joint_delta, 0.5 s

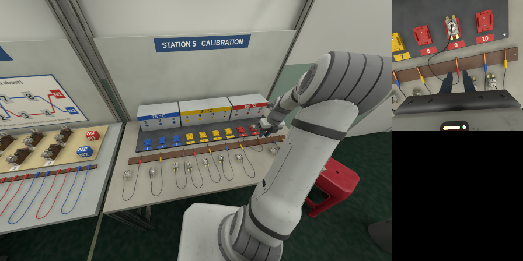R joints 22 24 109 3 42 -33, 536 -185 75, 8 1 -100, 15 -99 0, 24. Torso joints 405. Base. Head 5 46. Camera 4 157 637, 69 6 -72, 9 -100 0

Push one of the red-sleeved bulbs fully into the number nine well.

R507496527503474498500 B500500500
